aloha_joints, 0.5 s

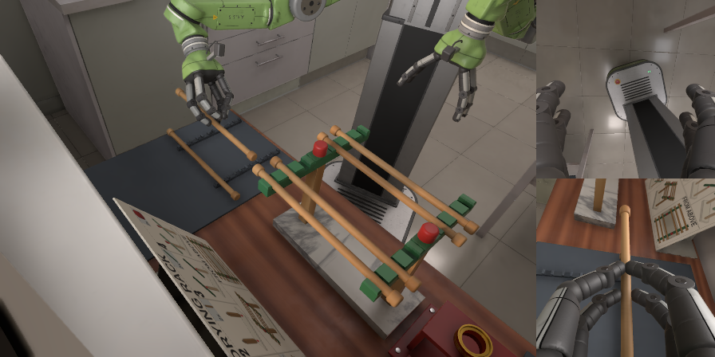R joints 36 0 59 36 90 -114 18, 579 -313 157, 46 64 -62, 89 -32 33, 0, tips 18 -7 146, 18 7 146, -18 13 146, -18 -12 147. L joints -19 -66 86 102 117 158 -154, 301 95 214, 6 -12 -99, -30 -95 10, 126, tips 18 74 147, 18 -74 147, -18 -74 147, -18 74 147. Torso joints 737. Base. Camera 1111 96 652, -62 -31 -72, -50 87 5
[-0.336, -1.150, 1.502, 1.787, 2.045, 2.762, -2.692, 1.00, 0.018, 0.074, 0.147, 0.018, -0.074, 0.147, -0.018, -0.074, 0.147, -0.018, 0.074, 0.147, 0.621, 0.007, 1.028, 0.636, 1.563, -1.998, 0.307, 0.00, 0.018, -0.007, 0.146, 0.018, 0.007, 0.146, -0.018, 0.013, 0.146, -0.018, -0.012, 0.147, 0.737, 0.000, 0.000, 0.000]

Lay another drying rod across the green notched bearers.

[-0.336, -1.150, 1.502, 1.788, 2.045, 2.762, -2.692, 1.00, 0.018, 0.074, 0.147, 0.018, -0.074, 0.147, -0.018, -0.074, 0.147, -0.018, 0.074, 0.147, 0.477, -0.120, 1.269, 0.791, 1.580, -2.042, 0.606, 0.00, 0.018, -0.005, 0.145, 0.018, 0.004, 0.144, -0.018, 0.007, 0.144, -0.018, -0.006, 0.144, 0.737, 0.000, 0.000, 0.000]
